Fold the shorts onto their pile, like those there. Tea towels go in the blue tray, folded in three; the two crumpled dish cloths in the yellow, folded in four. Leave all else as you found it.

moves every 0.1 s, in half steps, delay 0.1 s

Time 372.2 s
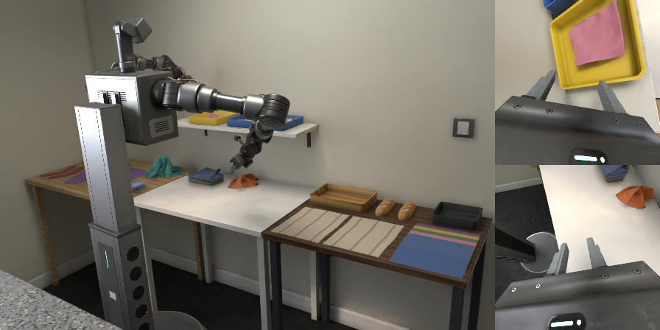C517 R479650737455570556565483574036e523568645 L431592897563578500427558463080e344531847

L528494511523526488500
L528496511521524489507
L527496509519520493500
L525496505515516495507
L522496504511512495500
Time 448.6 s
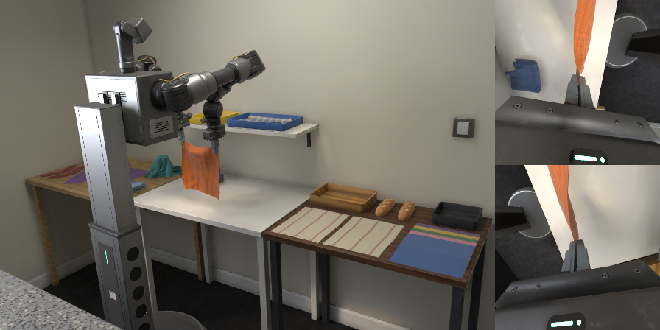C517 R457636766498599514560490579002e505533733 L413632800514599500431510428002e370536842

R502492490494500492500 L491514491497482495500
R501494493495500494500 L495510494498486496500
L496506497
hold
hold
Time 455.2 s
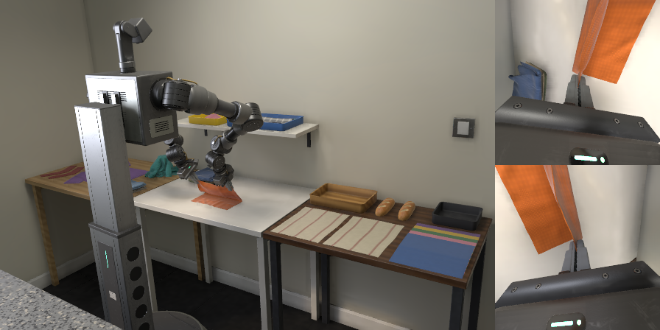C517 R472689781528585545550447568002e501589730 L426689814542584534450553431002e365591837

R490526480512500492500e493534481 L490526480510500493500e498532483
R490530480512500492500e489532488 L489530479512500492500e503532480
R489532479510500493500e485528496 L489532479512500492500e509532478
R488532481510500493500e481524503 L490530480510500493500e514530475
R489530483508500494500e479524504 L490530485508500494500e517526476
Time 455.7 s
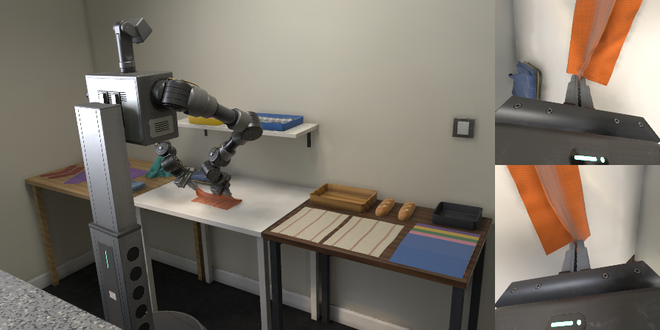C517 R469696776534579552547438563002e500598725 L423696809547578541454562436002e364600832

R491526487508500494500e480520505 L492526484506500495500e516522478
R495518489e483512511 L495518489506500495500e513518482
R496510493504500498500e489504510 Le508510489
Re496500504 L497504499
L500500500
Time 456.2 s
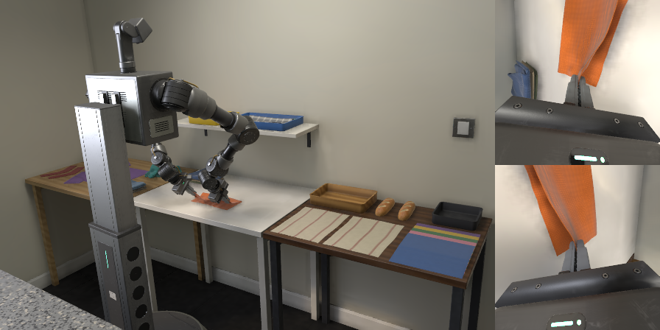C517 R467702773537574556544433560002e495602727 L422702806550574545457567440002e367605828

hold
hold
hold
R499504498 L500504500
R497506495500502500500 L500506500500502500500e495506498
R496510493 L503510501500504500500e492508497
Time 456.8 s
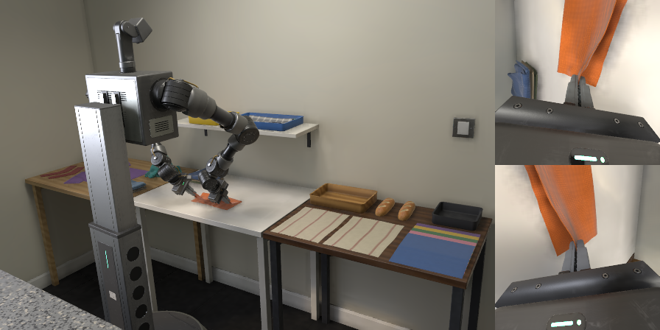C517 R467702773537574556544433560002e495602727 L422702806550573545457567440002e367605828

R498510492499504498500 L503510501500506500500e492508497
R498510492499504498500 L503510501e492508497
R497508495500504500510 L501508502500504500510e493508499
R499504498502502499507 L500504500500502500507
R500500500
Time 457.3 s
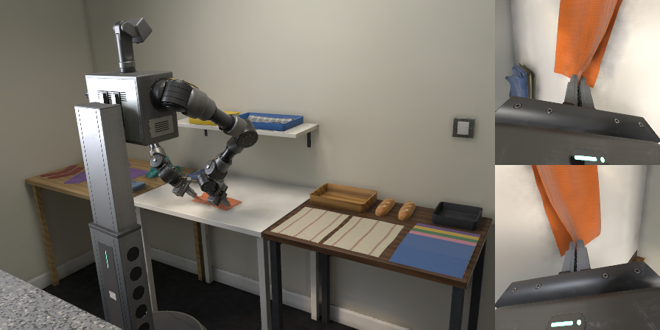C517 R467704771539574555546433559005e494605726 L422704807552574543454567441010e365608827

R500498500500500500500
R500498500500500500506 L500500500500500500506
R500500500
hold
hold
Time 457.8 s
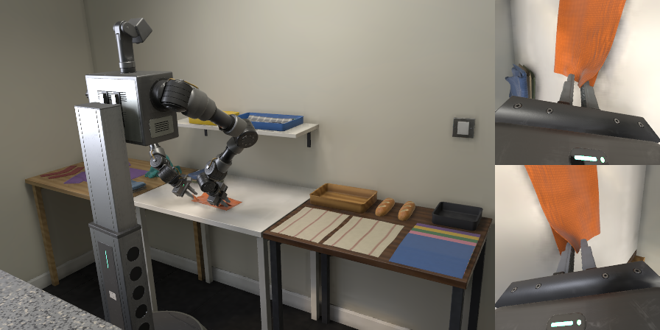C517 R467704771539574555546433558014e494605726 L422704807552574543454567442013e365608827

hold
R498498496 L498498496
R496498496 L497498495e490506498
R493496490498500501503 L493496490500500500503e486508498
R491494487 L489496488e486508498
R489492483 L487492484498500501500e491506500
R488492481 L487492482e491506500
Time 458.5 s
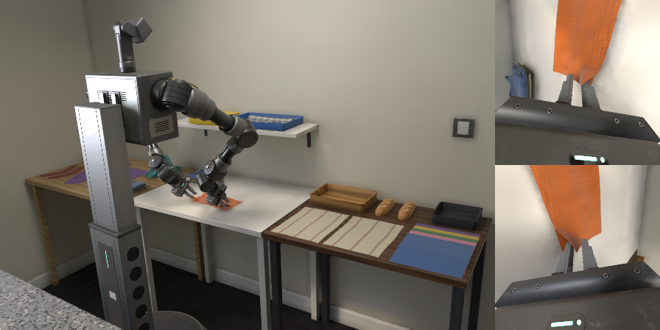C517 R466704770539575554546433559017e494605725 L421704805552574543454567441016e363609827

R487492482499500503500 L488490481e491506500
R487488484499500503504 L489488483499500503504e489504501
R487482484495500503500 L489482483497500504500e476504505
R487476484493500504504 L488474486494500505505e458504510
R487468482490500507500 L487468482490500507500e444506513
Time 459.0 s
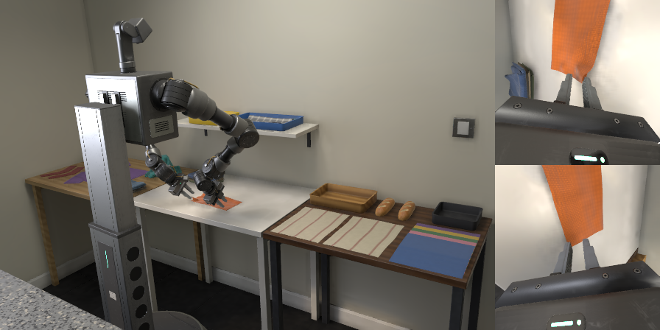C517 R463701766538576553547435560021e496605723 L418701801550575542453565440020e359610827

R487462482489500510505 L488462481488500508504
R488464486489500510500 L490466485488500508500
R495472489492500506500 L493470490492500506500
R497482495 L496482496
hold
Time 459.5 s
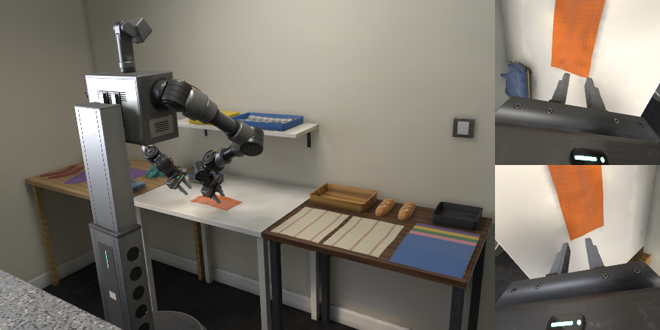C517 R460693762532582546551443565030e502610706 L415693797545582536449556435029e344613829

hold
hold
hold
R502494495499498503506 L504496498499506503520
R504486491498498505500 L508494498499512507500
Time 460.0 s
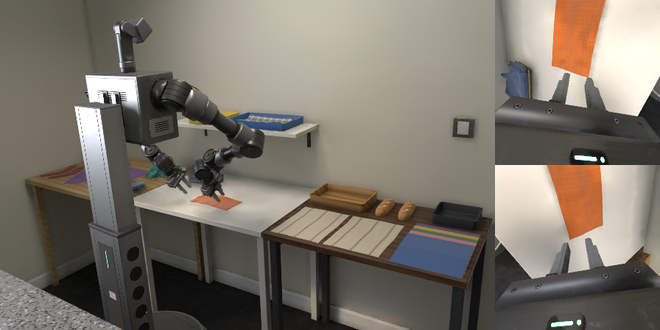C517 R460692762532583546551444565030e502611705 L415692797545582535449556435029e343613829

R509480487499496507500 L511492499499518512500
R510476484500496509500 L513490498500520513500
R512470483498496510500 L513486500501524515500
R512468480496494511500 L515486499502526517500
R513466478497494513500 L515486499503530519500
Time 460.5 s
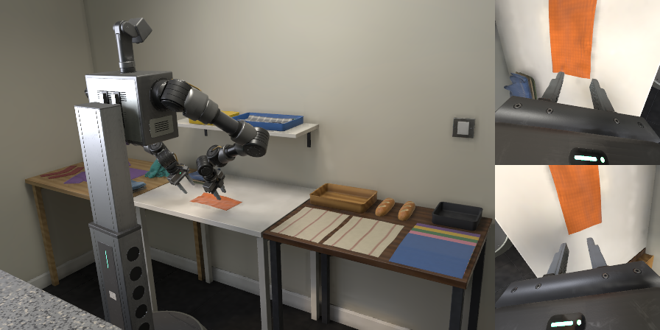C517 R462687759526585546552448567036e507609698 L418690797542586529435551443049e337619825

R515464477497494513500 L517486498501532520500
R515462477498494514500e529464469 L518486500499532521500
R515460477496494515500 L521486501500532522500
R515462477496494515500 L521490501502532521500e579472509
R515462477497492513500 L521490501502532521500e581456519
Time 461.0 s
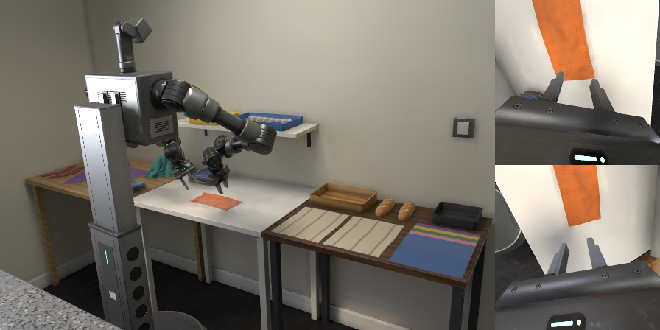C517 R465678753513588545554455571036e513603688 L422686796534592519415539463049e346621821

R516464474497492513500 L518494500502532521500e579448523
R514464475497494513514 L520494499501532520503e572450518
R513464478498498514500 L522498500500532518500e562452516
R513464478499498516500 L527502500500534513500e554454513
R516462474499500516500 L530506501501536511500e550456511
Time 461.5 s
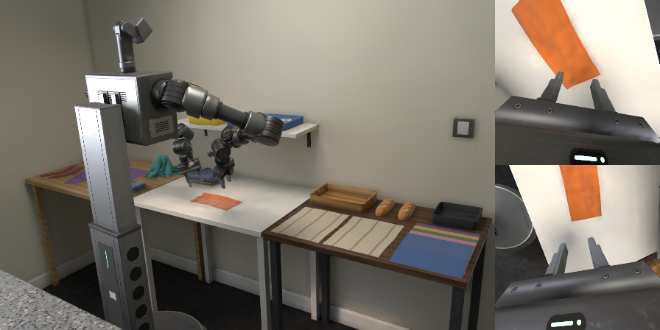C517 R469669747501590544555463575047e520593679 L428685796523597512404524489052e364610825

R517462471499500516500 L535506498500538509500e551458503
R517460471502500517500 L538508499499540512500e550466497
R517460471502500517500 L538510499499540512500
R517462471500500518500 L538512499501540511500
R517460471500500518500 L538510499500538509500
